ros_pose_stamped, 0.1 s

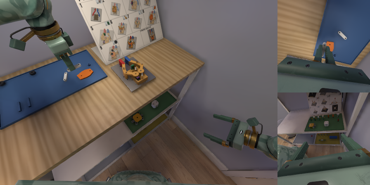R 381 -344 697, 55 65 -52, 77 -64 2, 110. L 525 273 930, -1 0 -100, 75 67 -1, 12. Base. Camera 194 1 1236, 57 1 -82, 2 -100 0
right_pose: {position: {x: 0.3811, y: -0.3443, z: 0.6972}, orientation: {x: -0.788, y: -0.376, z: -0.445, w: 0.201}}
right_gripper: {position: 0.1100}
left_pose: {position: {x: 0.5252, y: 0.2727, z: 0.9304}, orientation: {x: -0.409, y: -0.913, z: 0.001, w: 0.004}}
left_gripper: {position: 0.0116}
base: {forward: 0.0000, left: 0.0000, turn_left: 0.000}

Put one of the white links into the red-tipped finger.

right_pose: {position: {x: 0.3811, y: -0.3442, z: 0.6969}, orientation: {x: -0.787, y: -0.376, z: -0.445, w: 0.201}}
left_pose: {position: {x: 0.5364, y: 0.2259, z: 0.9308}, orientation: {x: -0.494, y: -0.869, z: 0.003, w: -0.001}}
left_gripper: {position: 0.0000}
base: {forward: -0.0001, left: 0.0000, turn_left: 0.000}
